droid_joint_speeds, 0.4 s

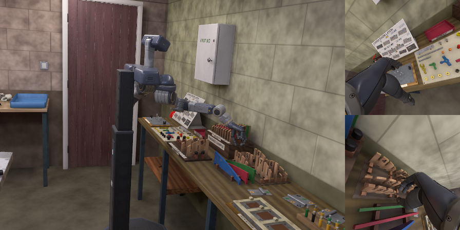R joints -49 71 92 98 -62 -46 -31, 544 -311 149, 0 -27 -96, 90 -42 12, 18, tips 15 30 125, 24 63 125, 6 63 125, -10 41 66, -22 39 59. L joints 107 59 -29 91 66 -109 -28, 221 611 288, -1 0 -100, -97 -26 1, 96, tips 15 12 123, 21 -106 124, 4 -106 125, -13 -107 122, -28 -104 102. Torso joints 670. Base. Camera -467 -1918 710, 33 92 -22, 95 -32 7

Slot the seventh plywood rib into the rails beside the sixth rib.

[0.94, -0.07, -0.24, -0.41, 0.86, -0.42, -1.19, 0.82, 0.000, 0.000, 0.000, 0.000, 0.000, 0.000, 0.000, 0.000, 0.000, 0.000, 0.000, 0.000, 0.000, 0.000, 0.000, 0.00, 0.00, 0.00, 0.00, 0.00, 0.00, 0.00, 0.00, 0.000, 0.000, 0.000, 0.000, 0.000, 0.000, 0.000, 0.000, 0.000, 0.000, 0.000, 0.000, 0.000, 0.000, 0.000, 0.000, 0.000, 0.000, 0.000]
